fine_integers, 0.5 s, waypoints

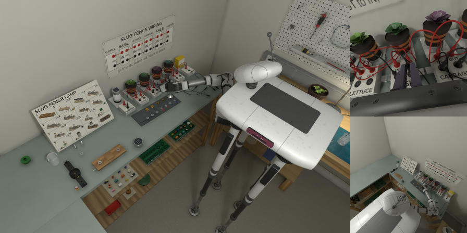R 838 -27 931, 84 -2 -54, -3 -100 0, 10. Base. Camera -95 968 2166, 39 -53 -76, -74 -67 9
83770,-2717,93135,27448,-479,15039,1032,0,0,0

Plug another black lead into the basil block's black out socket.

83820,-2587,92528,27669,-509,14708,36,1,-9,-3
